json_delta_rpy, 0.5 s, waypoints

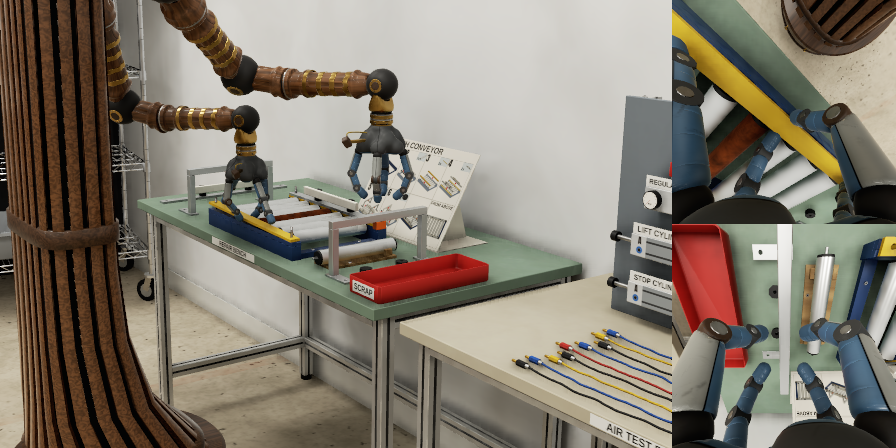R 605 -394 1006, 0 0 -100, 71 71 0, 65, tips 0 -42 179, 42 0 179, 0 42 179, -42 0 179. L 462 66 873, 0 0 -100, -100 0 0, 25, tips 0 25 178, 141 0 162, 0 -19 178, -145 0 159. Base. Camera -933 -2466 1568, 54 80 -24, 83 -56 0

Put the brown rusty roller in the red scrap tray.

{"right": {"thumb": {"thumb_x": 0.0, "thumb_y": 0.3, "thumb_z": 0.2}, "index": {"index_x": 0.4, "index_y": 0.0, "index_z": 0.1}, "middle": {"middle_x": 0.1, "middle_y": -0.1, "middle_z": 0.4}, "ring": {"ring_x": -0.4, "ring_y": 0.0, "ring_z": 0.1}}, "left": {"position": {"x": -0.8, "y": 0.0, "z": 29.3}, "rotation": {"roll": 0.0, "pitch": 0.1, "yaw": 0.0}, "grip": 0.04, "thumb": {"thumb_x": 0.0, "thumb_y": -32.0, "thumb_z": -21.0}, "index": {"index_x": -10.9, "index_y": 0.0, "index_z": 8.1}, "middle": {"middle_x": 0.0, "middle_y": 42.0, "middle_z": -34.0}, "ring": {"ring_x": 15.4, "ring_y": 0.0, "ring_z": 10.7}}, "base": {"forward": -0.1, "left": 0.0, "turn_left": 0.0}}
